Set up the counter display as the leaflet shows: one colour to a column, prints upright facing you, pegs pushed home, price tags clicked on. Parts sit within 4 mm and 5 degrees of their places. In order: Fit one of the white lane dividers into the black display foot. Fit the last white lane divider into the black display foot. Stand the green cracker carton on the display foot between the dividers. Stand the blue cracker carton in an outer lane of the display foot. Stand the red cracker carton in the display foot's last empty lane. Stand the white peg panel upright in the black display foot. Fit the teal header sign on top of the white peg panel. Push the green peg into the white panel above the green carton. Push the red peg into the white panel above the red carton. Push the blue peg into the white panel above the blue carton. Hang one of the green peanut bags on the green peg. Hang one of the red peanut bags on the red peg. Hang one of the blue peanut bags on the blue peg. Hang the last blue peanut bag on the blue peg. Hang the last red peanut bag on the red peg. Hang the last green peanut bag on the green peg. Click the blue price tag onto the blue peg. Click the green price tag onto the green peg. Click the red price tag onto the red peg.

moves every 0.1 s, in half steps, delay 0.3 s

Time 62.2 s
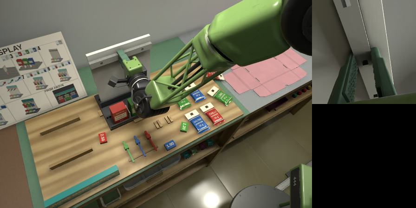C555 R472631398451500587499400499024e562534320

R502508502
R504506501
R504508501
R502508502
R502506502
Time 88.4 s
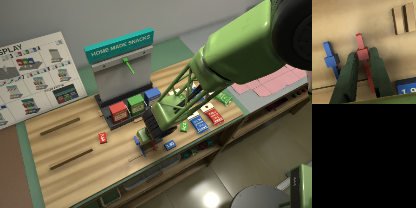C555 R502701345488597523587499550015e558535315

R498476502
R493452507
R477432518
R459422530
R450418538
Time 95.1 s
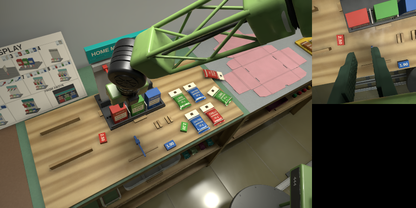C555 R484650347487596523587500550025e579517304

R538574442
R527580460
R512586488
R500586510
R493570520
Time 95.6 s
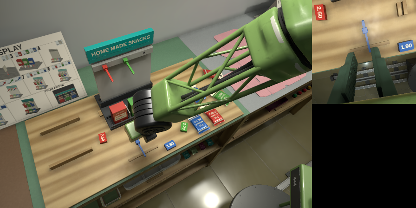C555 R496669329487596523587500550025e575519298

R495544515
R497520507
hold
hold
hold
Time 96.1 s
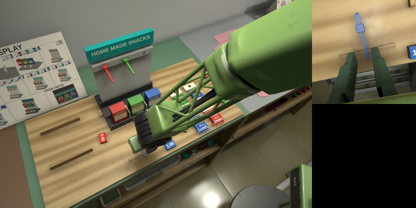C555 R496687331487597522587500550025e563528303

R494512511
R488526521
R484538525
R484542525
R486540525
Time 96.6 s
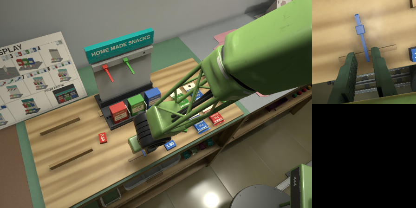C555 R494690333487597523587500550025e561530305

R489536520
R494522511
R495514507
R498506502
hold
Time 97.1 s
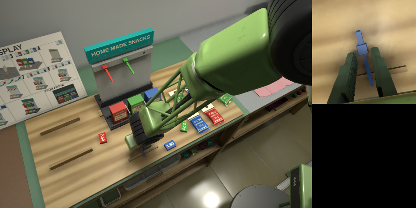C555 R491699339487597522587500550025e554538310

R500500500
hold
R500500500500500500475
hold
hold
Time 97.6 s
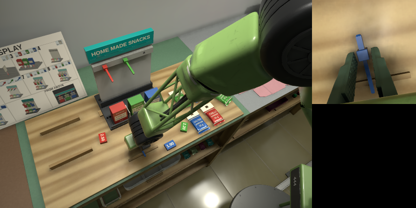C555 R491701339487597523587500550025e553538310

hold
R500496500
R500478502
R502456510
R507438529
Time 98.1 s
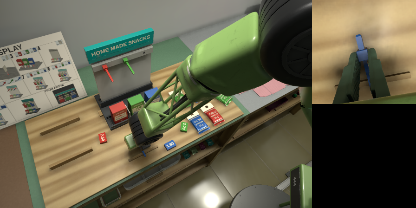C555 R491700339487597523587500550015e553538310

R511432551
R512428565
R512428567
R515428568
R515428568
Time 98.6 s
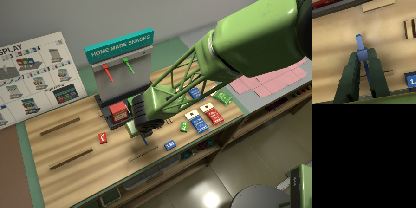C555 R493684349487597522587500550015e565529313

R515430568
R512428567
R514428567
R515428568
R515430568
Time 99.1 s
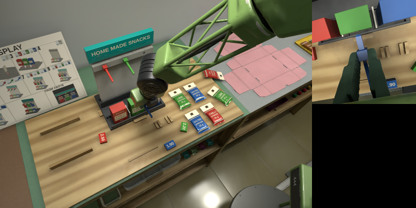C555 R497662370487597522587500550015e579521319

R512430567
R512430567
R510436565
R500460553
R490484536
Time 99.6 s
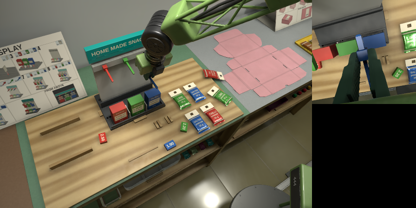C555 R501644386487597522587500550015e590516324

R491498520
hold
hold
hold
R500500500
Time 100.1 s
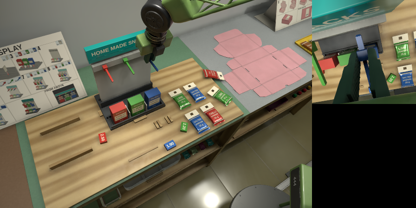C555 R500639395487597523587500550015e591517328

R499500504
R495500507
R494500509
R494500509
R494500509
R494498509
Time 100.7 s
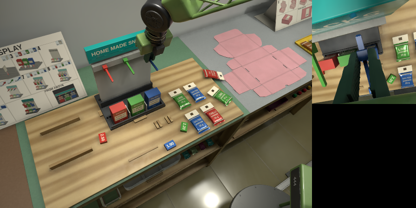C555 R499639396487597522587500550015e590518328

R494498509
R494500511
R496500509
R496500509
R494500509
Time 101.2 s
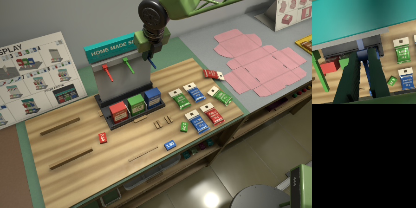C555 R497639399487597522587500550015e589519330

R494500511
R494500509
R494500509
R496500509
R496498509
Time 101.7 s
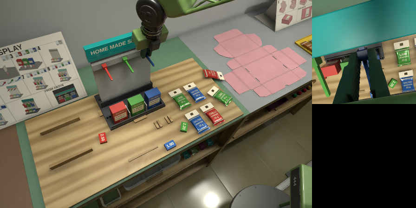C555 R496639402487597522587500550015e587520332

hold
hold
R500500500500500500500
hold
hold
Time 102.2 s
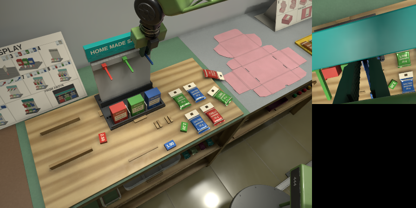C555 R495639403488597522587500550015e587521333

hold
hold
R500500500
hold
hold
hold
R500500500500500500510
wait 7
R502492498
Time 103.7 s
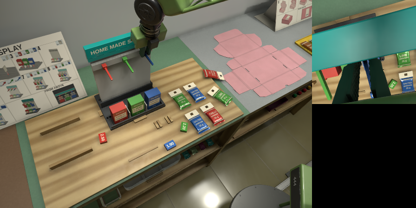C555 R495639403488597522587500550025e587521332

R505470493502500502500
R514454477500498500500
R529454446493494495500
R537474426488492492500
R538502422488490490500
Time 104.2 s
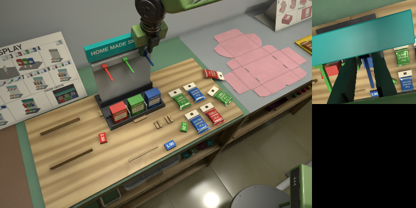C555 R497633400487597522586500550025e590518330

R534536431486488490500
R524572443484488491500
R518594452486490490540
R515602459486490490540
R514586465486490492540
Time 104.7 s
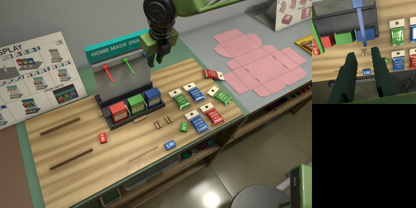C555 R506640381494599509580500559025e594514324

R510560476491494494535
R505536485495496495500
R503514493
hold
hold
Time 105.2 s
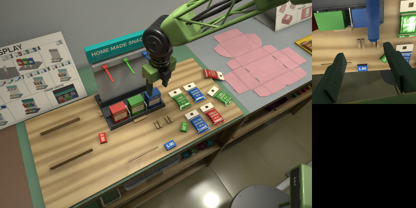C555 R509657373500600501577500564071e585520327

hold
hold
B499499500
B496495501
B491489503
B485483504
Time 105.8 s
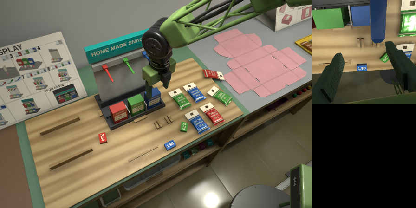C555 R509658373500600500576500564071e585520328

B480476505
B475470507
B470465508
B467461509
B463458510
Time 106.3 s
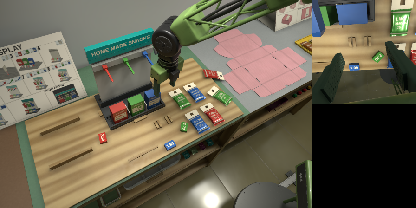C555 R519658377500600500575500566071e596520333

B459454511
B456451512
B454450512
B453450513
B453450513
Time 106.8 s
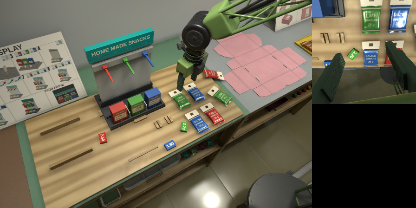C555 R544658386500600500573500569071e622520345

B452450512
B452452512
B454454512
B457458511
B459461510
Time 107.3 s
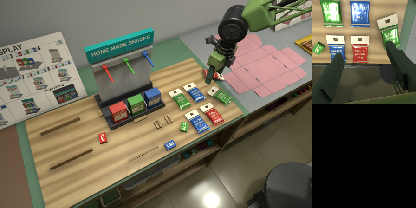C555 R575658397500600500569500572071e653520359

B463465509
B467470508
B472475507
B478479506
B483484504
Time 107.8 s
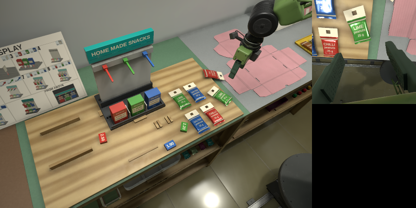C555 R596658404500600500567500575071e677520370

B489491502
B495496501
hold
hold
hold
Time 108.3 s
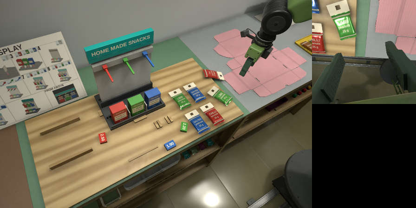C555 R604658407500600500566500576071e686520374

hold
R495514495
R488530488
R476556480
R469576473
R462588468
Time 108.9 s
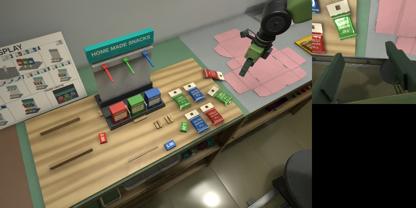C555 R603661406500600500566500576071e684522374

R466582468500502500500
R475560476
R483538487
R493518493
hold
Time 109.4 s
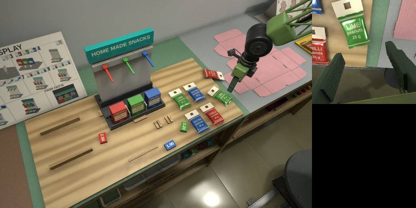C555 R595680399501600500566499575071e668533374

hold
hold
R493514507
R488530510
R484546513
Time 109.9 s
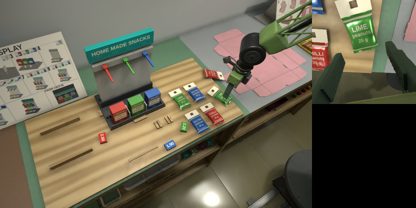C555 R593684398500600500566500575071e666535373

R486550513
R488546510
R493540505
R496526503
R496518503
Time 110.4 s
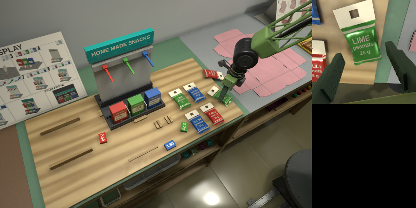C555 R590694401500600500566500575071e659542377

hold
hold
hold
hold
R500500500500500500482
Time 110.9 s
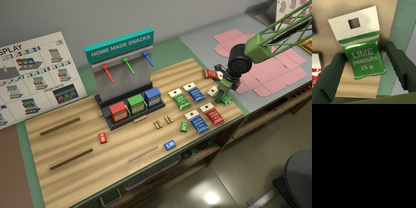C555 R589699401500600500566500575071e656545378

hold
hold
hold
hold
hold
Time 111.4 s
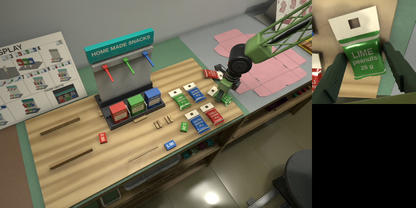C555 R589699401500600500566500575059e656545378

R500496500
R496478499502500502500
R485458495505500503500
R453456486514504512500
R419466480524506518500
R404468473528508521500
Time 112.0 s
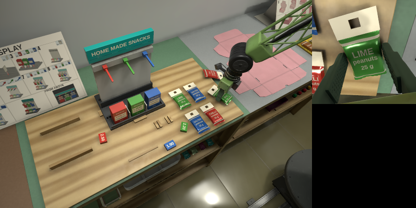C555 R587694401499600502566499575059e658543376

R401468471529508525500
R401470471529506525500
R405470471529506523500
R405470473529508523500
R405468473529508525500
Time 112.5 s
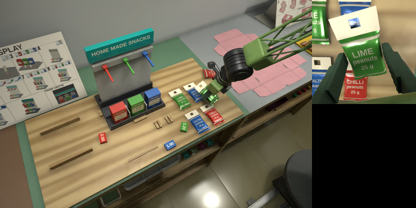C555 R560685393479593529572495569059e654543362

R404468473529508525500
R403464471529506525500
R403466469531506525500
R403464469531508525500
R403464469531508525500
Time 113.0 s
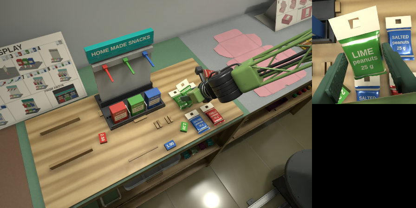C555 R537677386465579551578494563059e646550348

R403462471531508525500
R405464469531506525500
R405462469531506525500
R409462468531506525500
R413466469529506523500
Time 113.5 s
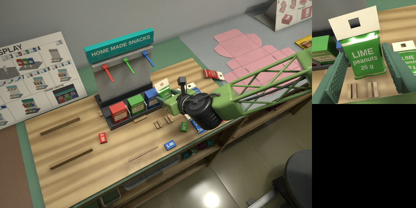C555 R511667378455553572583496555059e633565335

R434472475522506520500
R457482486515504514500
R478490492509500506500
R491498496505500503500
hold
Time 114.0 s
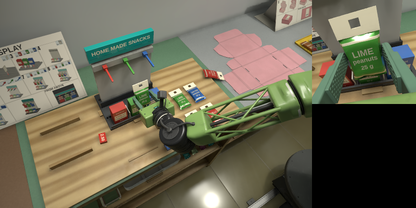C555 R492658371452528583587500550059e623584326

hold
R501494504504500501500
R497488507509500504500
R494478509516500507500
R492468514521500512500
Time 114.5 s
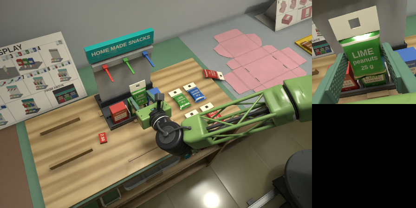C555 R491657371452524584587500550059e622585325

R491464518523500514500
R488468523523500512500
R483480528516500507500
R482488534509500504500
R481492538
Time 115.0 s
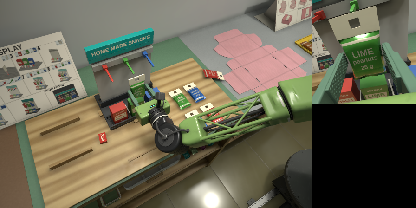C555 R488649376450503587587500550059e620589327

R479498539
R478500537
R480500534
R485500527
R491504518
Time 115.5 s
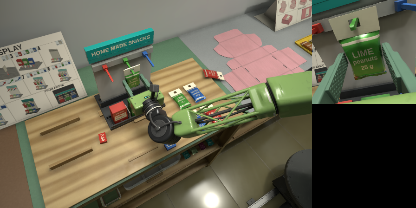C555 R482648386451500587587499549059e617595333

R496502509
R498502502
hold
hold
hold
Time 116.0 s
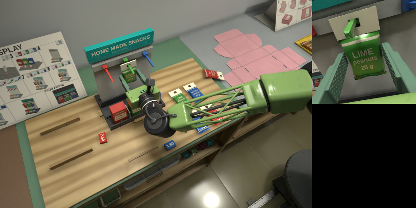C555 R480648389450500587587500550059e616598336

hold
R500500500500500500510
R500500500500500500509
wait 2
R504500491500500500503
R513498473
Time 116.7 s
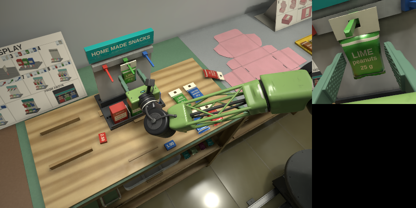C555 R480648389450500587587500550068e616598336

R530502462495500497500
R548510463486500492500
R562520474479500488500
R570530485473502485500
R574534493466502482500
